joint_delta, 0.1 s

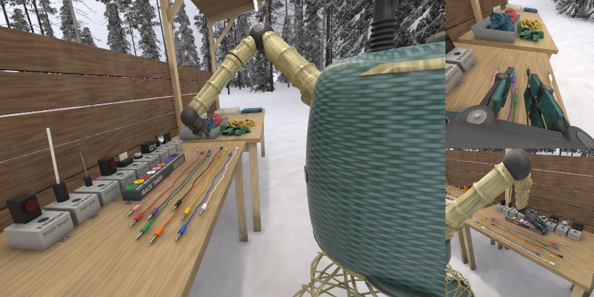R joints 145 34 15 116 -103 -91 -27, 676 -510 153, 8 -88 -47, -99 0 -17, 31. Torso joints 494. Base. Camera 251 590 368, 28 -92 -26, -96 -26 -9

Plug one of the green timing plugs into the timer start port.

R467506477476466535437500 T501 B500500500
